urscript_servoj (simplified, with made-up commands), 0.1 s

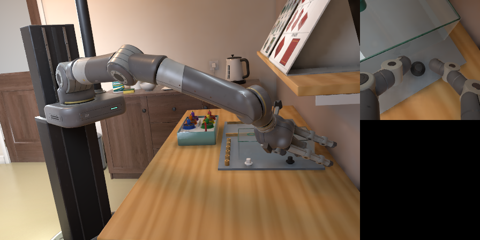R joints 6 80 38 41 -9 67 -25, 826 286 53, 7 71 -71, 100 0 10, 26, tips 0 -25 176, 30 124 157, 0 24 178, -30 125 157. Torso joints 703. Base. Camera 1184 -564 422, -67 69 -26, 73 68 -9
servoj([0.1018, 1.3896, 0.6671, 0.7215, -0.1639, 1.1607, -0.4335])
rq_move(212)
set_thumb([0.000, -0.025, 0.176])
set_index([0.030, 0.124, 0.157])
set_middle([0.000, 0.024, 0.178])
set_ring([-0.030, 0.125, 0.157])
set_torso([0.703])
set_base([0.000, 0.000, 0.0000])

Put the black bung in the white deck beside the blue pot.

servoj([0.0987, 1.4124, 0.6664, 0.7103, -0.1612, 1.1517, -0.4429])
rq_move(221)
set_thumb([0.000, -0.023, 0.176])
set_index([0.030, 0.124, 0.158])
set_middle([0.000, 0.021, 0.178])
set_ring([-0.030, 0.123, 0.158])
set_base([0.000, 0.000, -0.0001])
